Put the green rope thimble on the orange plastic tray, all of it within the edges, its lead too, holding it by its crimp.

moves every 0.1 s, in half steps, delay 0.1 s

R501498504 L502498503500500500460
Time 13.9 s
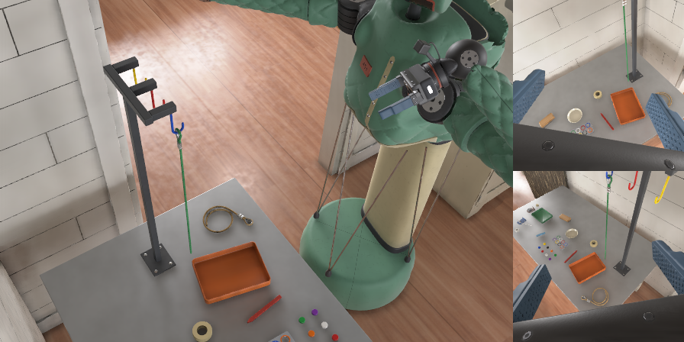C549 R487718600486550415402482505110e463789716 L575727498415548478498539592110e706769448

L498494504503504500460
L490490507504508502460
L481488511512518504467
L470486516519530506500
R502498503 L459486521527544510500
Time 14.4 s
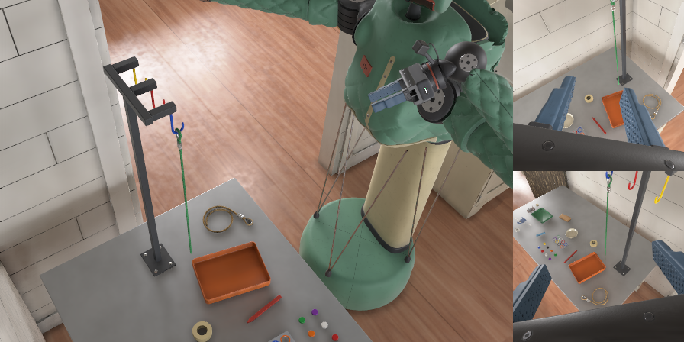C549 R487718600486550415402482505110e463789716 L572726500413547489507533594050e706770447

L451488527532554514500
L451488527537556521500
L453488528539552529500
L457488523543544533500
L456488514547534536500
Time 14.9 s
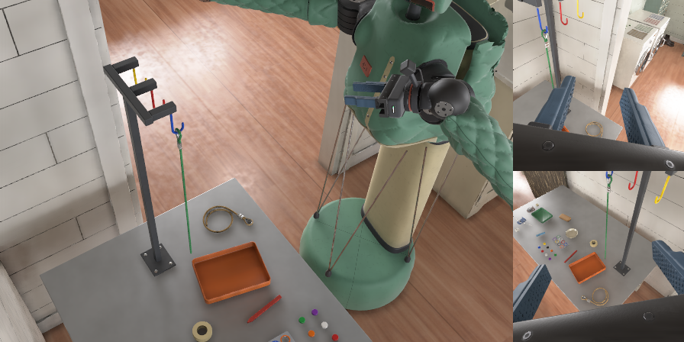C549 R487718600486551415402482505110e463789716 L559723505413526542545510589050e700783444

L450486506554524535500
L444486500557516533500
L443488499556510527500e453546489
L442490501550506519500e441542485
L442490504545504512500e427542483
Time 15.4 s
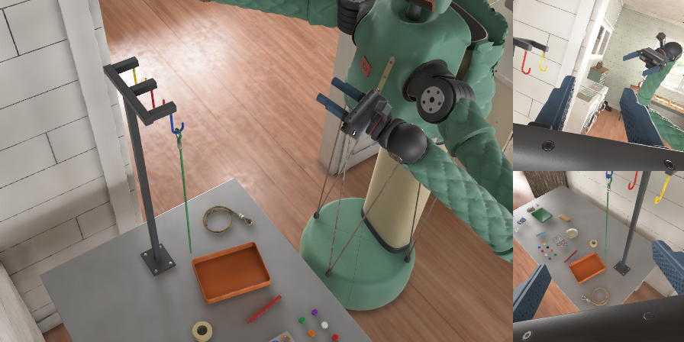C549 R487718600486551415402482505110e463789716 L545721505421478557561484578050e690800441

L445492512537504508500
L445492516532504504500
L446494521527506500500
L445496526519506499500
L445498529515504497500
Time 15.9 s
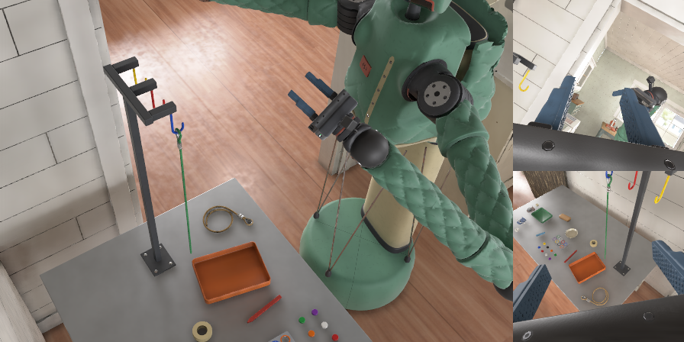C549 R487718600486551415402482505110e463789716 L529719508425458551565465567050e672806437

L445500529511504495500
L446502531507504493500
L446506531504502492500
L446510528501500492500
L448514524496498491500
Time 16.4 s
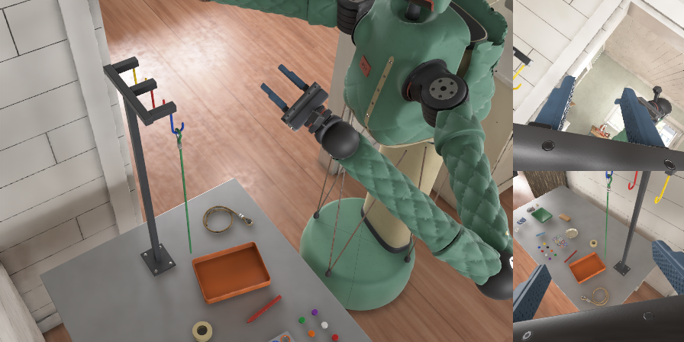C549 R487718600486551415402482505110e463789716 L514721515424458550565456562050e657798434

L451516520493496490500
L453518513491492491500e471438496
L454520508489490491500e473442500
L456522504489488491500e478438500
L460522501487486492500
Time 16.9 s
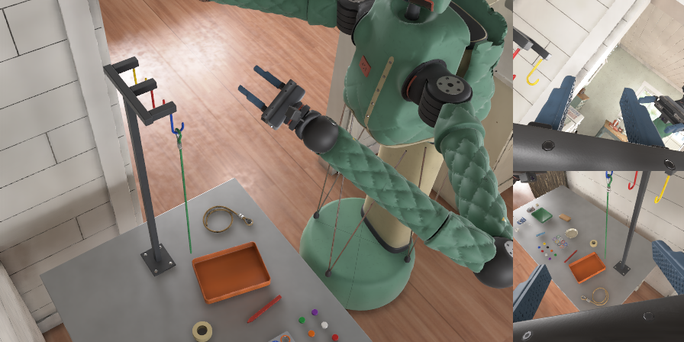C549 R487718600486550415402482505110e463789716 L500726518419467548558455568050e651782433

L459526497485484493500
L461526493482478495500e482436505
L461528490483472497500e474440508
L459530487481464497500e470436509
L458534485478458496500e458434513
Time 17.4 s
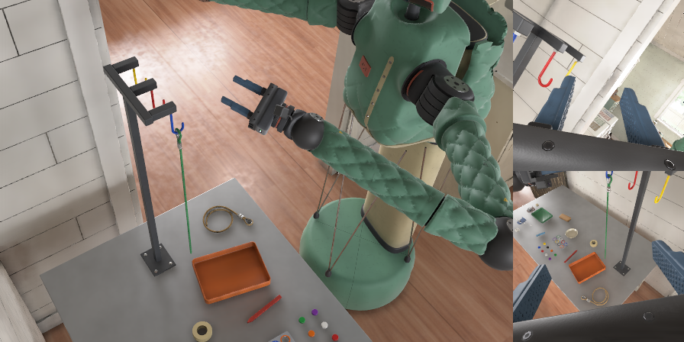C549 R487718600486550415402482505110e463789716 L489734515409476535541464584050e648765434

L461536483476452497500e450432516
L464540484476446497500
L471540483479444498500
L477540484479444498500
L481538484480444499500
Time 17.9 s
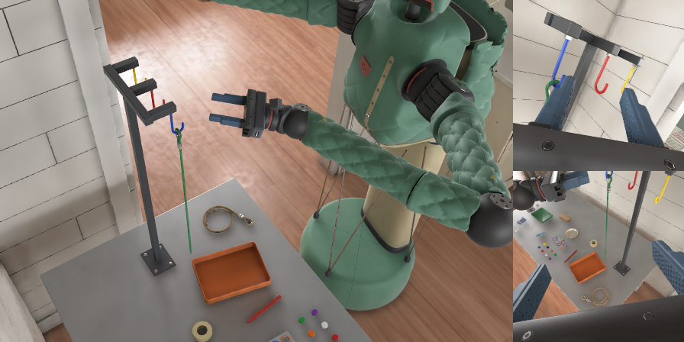C549 R487718600486550415402482505110e463789716 L479745510402482495498482598050e637749438

L486536483481444501500e395468527
L487534485482446503500e391474530
L489528488485452506500e393484531
L490522490487460506500
L493516490490468507500
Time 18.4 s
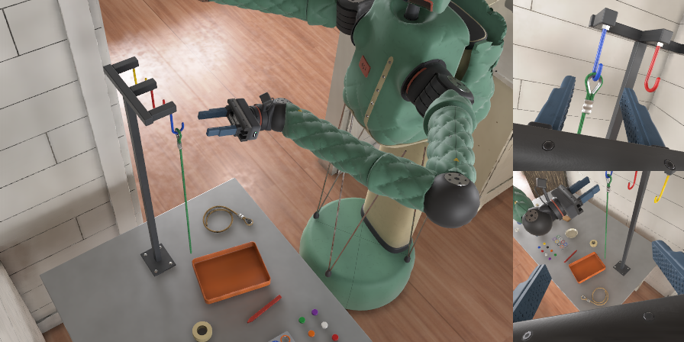C549 R487718601486550415402482505110e463789716 L475754505414476455455498589050e615741444

L495510493493478507500
L498506497496486505500
L500500497
hold
hold
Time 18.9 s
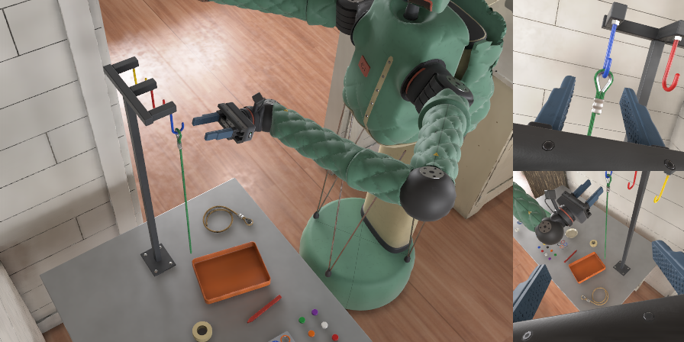C549 R487718601486550415402482505110e463789716 L473757504422471445442500582050e603740448

hold
hold
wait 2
L506496498
hold
hold
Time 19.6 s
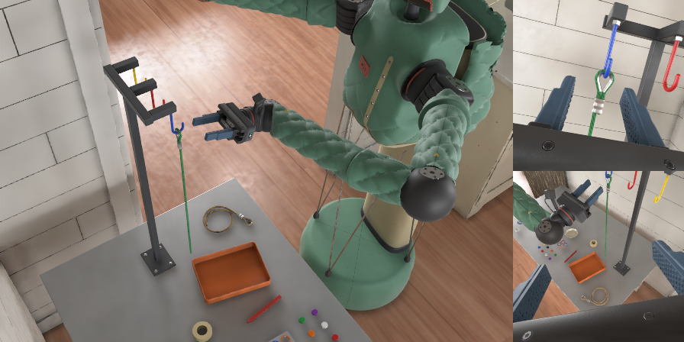C549 R487718601486550415402482505110e463789716 L473757504422471445442500582050e603740448

hold
hold
L497502500
L489508498
L477520494
L466526490e462516509
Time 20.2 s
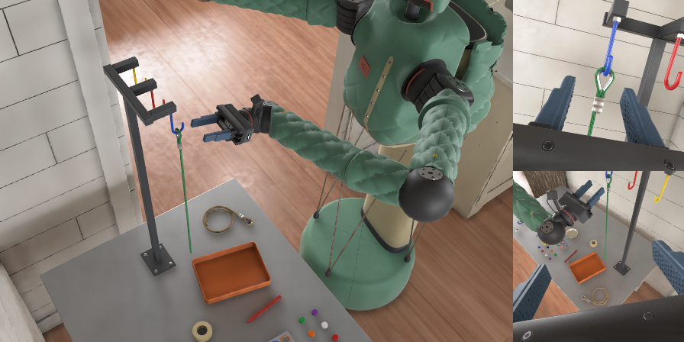C549 R487718601486550415402482505110e463789716 L472758503422471445442500582050e602741448

L460526484e462516509
L457520481e465514510
L466514480
L473504482
L485498489501500502500
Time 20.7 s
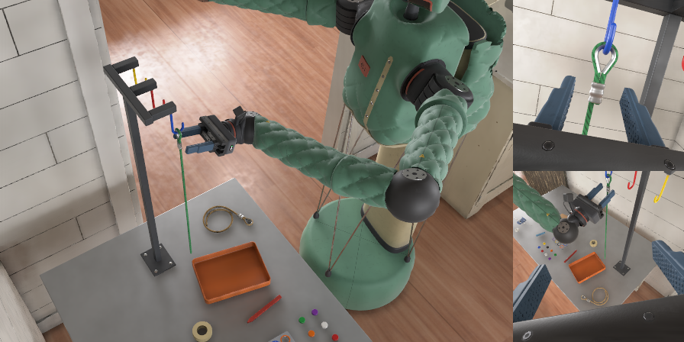C549 R487718601486550415402482505110e463789716 L461764499422471445442500582050e596744449

L491498491
hold
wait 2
L503496500500500500460
L503496500500500500460
L504496499500500500460
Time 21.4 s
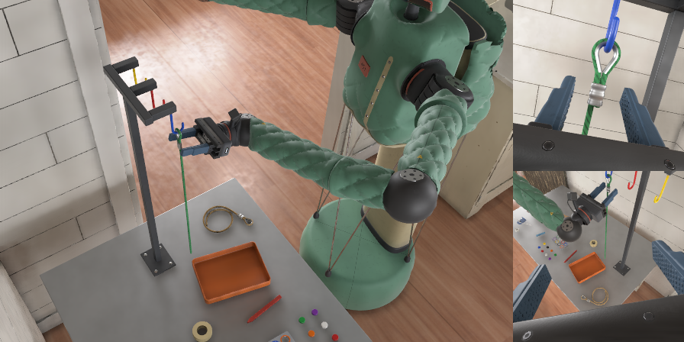C549 R487718601486550415402482505110e463789716 L459765497422471444442499582050e595745450

L504498499500500500460
L504498499500500500473
hold
hold
hold
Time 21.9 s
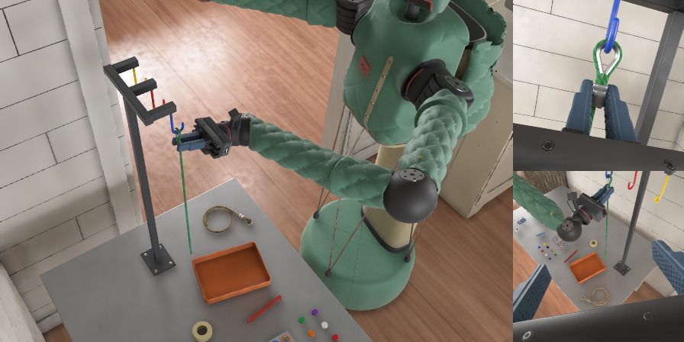C549 R487718601486550415402482505110e463789716 L459764497422471445442499582015e595745450

hold
hold
hold
hold
hold
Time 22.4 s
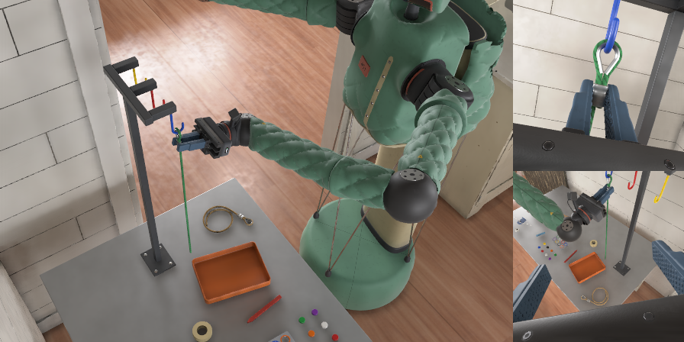C549 R487718601486550415402482505110e463789716 L459764497422471445442499582014e595745450

L506494501504500495500
L511492502510500486500
L516494506516500477500
L519494509521500471500e512476504
L520494511524500468500e513472505
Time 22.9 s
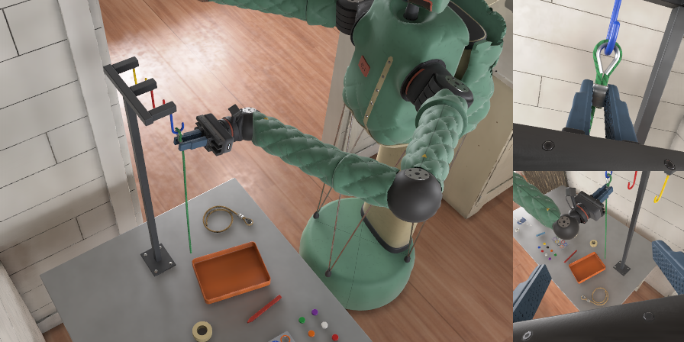C549 R487718601486550415402482505110e463789716 L460764498420482443442500582014e597743449

L521494512523500467500
L520492511523500467500
L519490509523500467500
L517490510524500468500
L518490512523500467500
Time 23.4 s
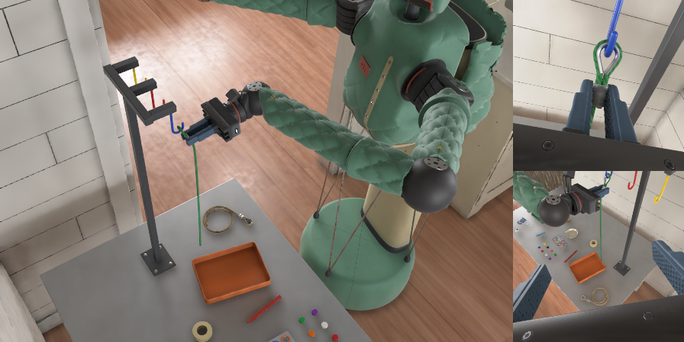C549 R487718601486550415402482505110e463789716 L465763501420521443442500582014e604734450

L518486512525500466500
L517484510523500467500
L517480510523500467500e494476512
L516480509524500468500e490478514
L515476507524500468500
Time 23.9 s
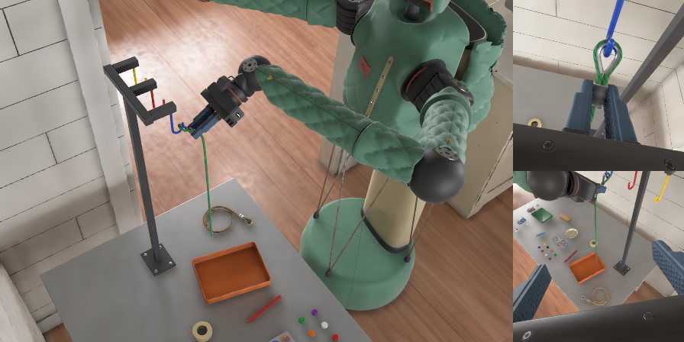C549 R487718601486550415402482505110e463789716 L468760504430552450442500581014e606728452

L513474505523500467500
L510472503521500471500
L510470503519500475500
L512470506513500481500
L516470509510500483500
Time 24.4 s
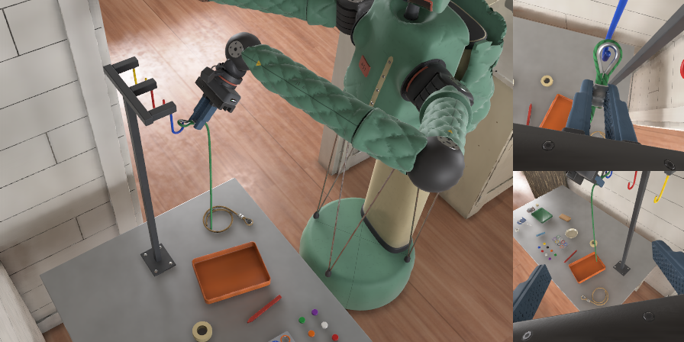C549 R487718601486550415402482505110e463789716 L470754505448577464442499581014e604724455

L521474512508498487500
L529478517506498491500
L536486514504500495500e504496499
L542492505e515500494
L542498487500502500500
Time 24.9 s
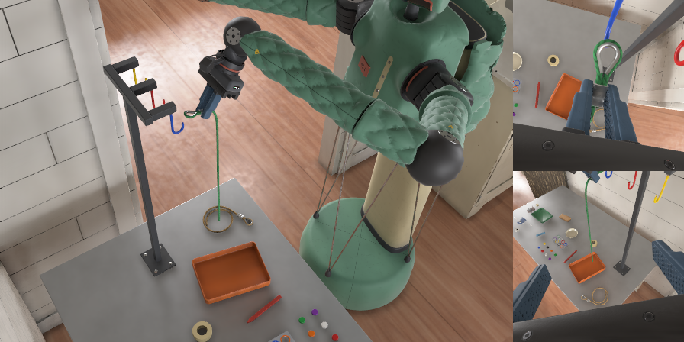C549 R487718601486550415402482505110e463789716 L476749509457585469442500581014e604721457

L543508475
L540516462500504500500
L535524459
L529532455502504499500e530534474
L526540457500506500500e530536474
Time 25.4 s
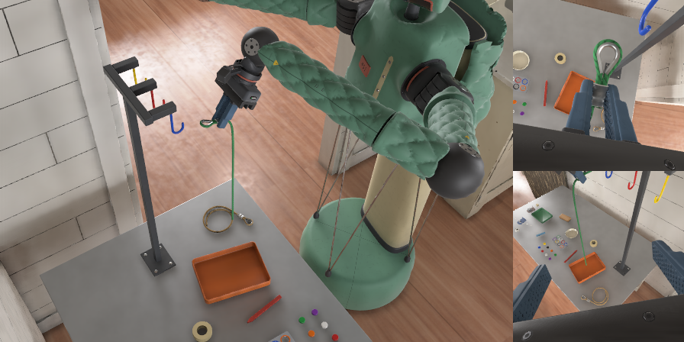C549 R487718601486550415402482505110e463789716 L485752502456585470444500583014e615726451

L523548460500508500500e529540475
L522554465500508500500
L517556471500508500500
L513558476500508500500
L509554484500506500500
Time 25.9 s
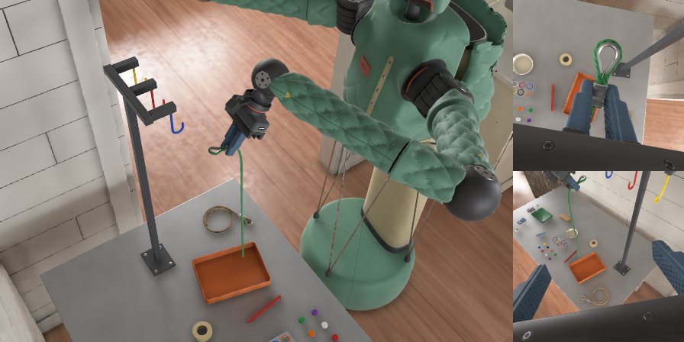C549 R487718601486550415402482505110e463789716 L490765492455585473449500586014e624735444

L508548490500506500500e503524490
L505540497500506500500
L504532499
L503524500500504500500
L501518502
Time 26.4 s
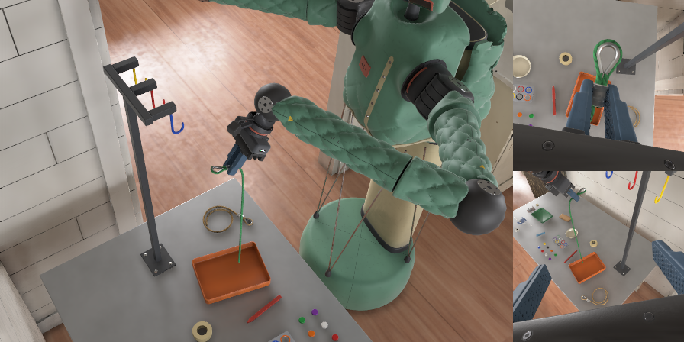C549 R487718600486550415402482505110e463789716 L492778489453585475454500589014e628742441

L502512503
L504506502
hold
hold
hold
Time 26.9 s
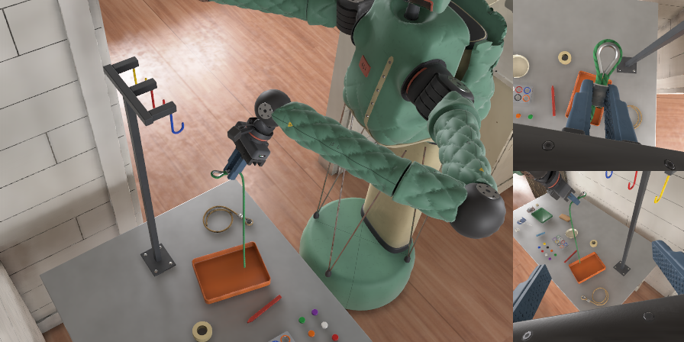C549 R487718600486550415402482505110e463789716 L492782489453585476455500589014e628744441

hold
L501496502
L501496504
hold
L502496503
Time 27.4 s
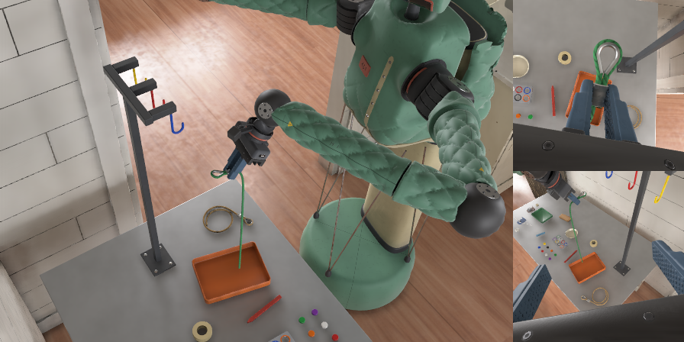C549 R487718600486550415402482505110e463789716 L492781489453585476455500589014e628743441

hold
hold
hold
hold
hold
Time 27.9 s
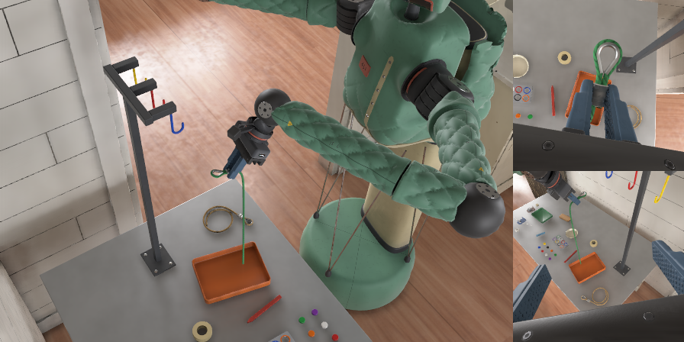C549 R487718600486550415402482505110e463789716 L492781489453585476455500589014e628743441

hold
hold
hold
hold
L504506502
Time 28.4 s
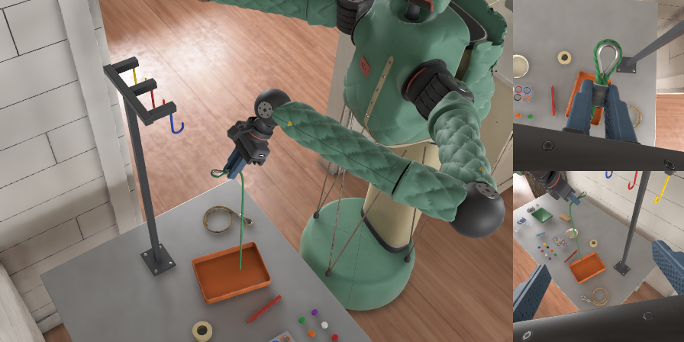C549 R487718600486550415402482505110e463789716 L492781489453585476455500589014e628743441

L504518502
L504538502
L500556500
L496576491e485530493
L488588479e487532492
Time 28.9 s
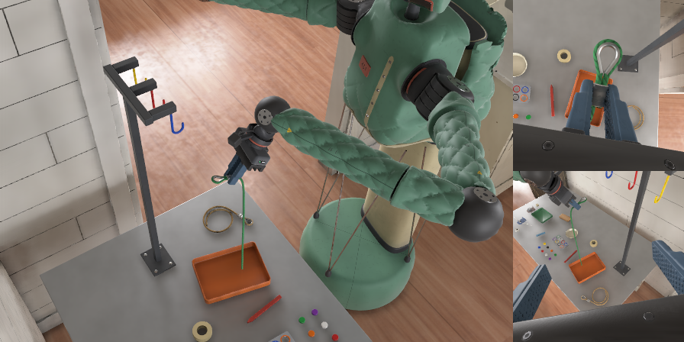C549 R487718601486550415402482505110e463789716 L492789489453585476455500589014e627747440

L476588463
L464584449
L456580448
L450580457e452534502
L442580470e439530506
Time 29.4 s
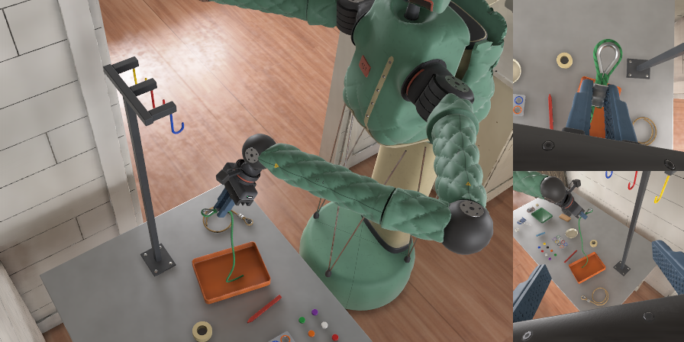C549 R487718600486550415402482505110e463789716 L484813479453585476455500589014e624756438

L435580484e431528509
L435578509
L439580528
L452576550
L465574566
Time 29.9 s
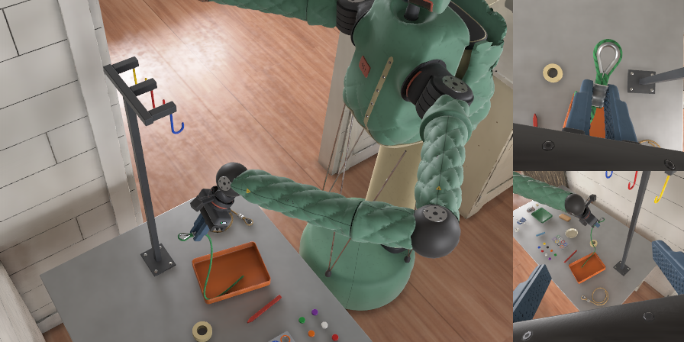C549 R487718600486551415402482505110e463789716 L466837477454585476455500589014e604765441

L487574575e433530520
L510576576
L534572569
L551570559
L567572551
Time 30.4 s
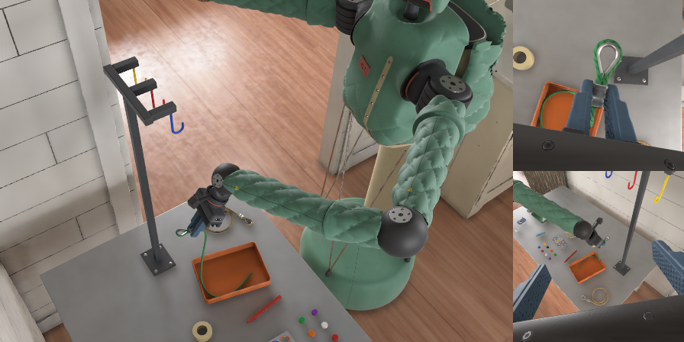C549 R487718601486550415402482505110e463789716 L465855494453585476455500589014e595771444

L576568542
L580568534e516542491
L580566524e520538491
L580572510e526540489
Re498510494 L577580498e534546489
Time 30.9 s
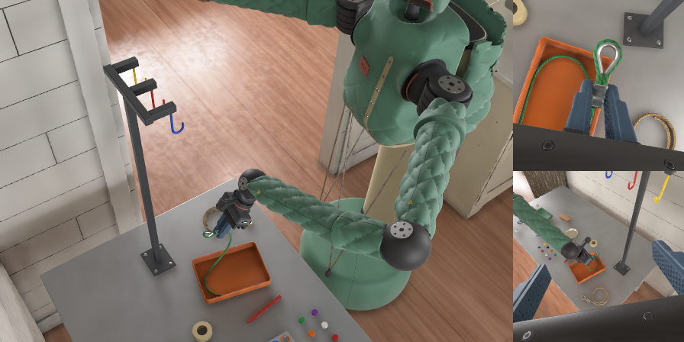C549 R487718601486550415402482505110e463789716 L486876505453585476455500589014e602783440

L563584478e538550488
L547586462e535548490
L521586453e515540497
L499586457e497542502
L478568469e477534509
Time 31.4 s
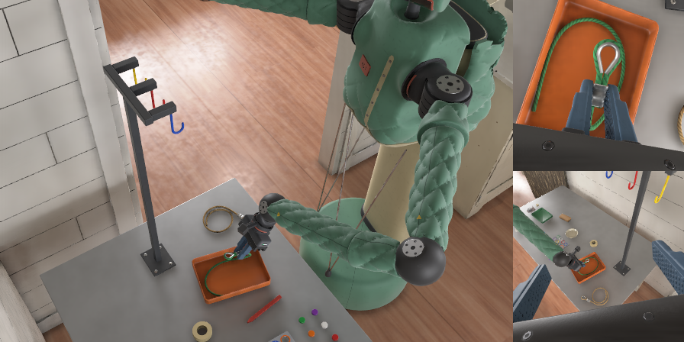C549 R487718601486550415402482505110e463789716 L498899497453585476455500589014e609795439

L472560481e468534513
L471544491e461526515
L479534495
L486518498
L492512499
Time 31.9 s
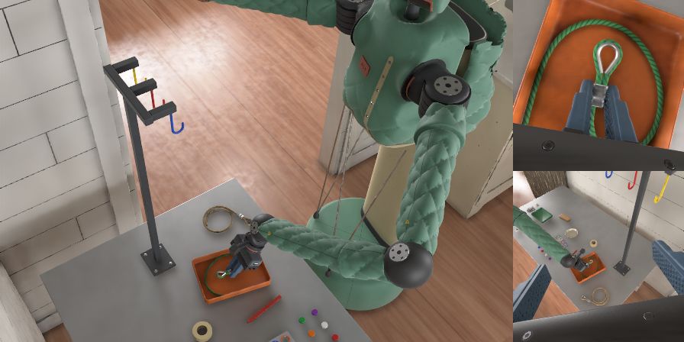C549 R487718600486550415402482505110e463789716 L491911493453585476455500589014e604800441

hold
hold
hold
L503496500500502500526
L503492500
L503486500
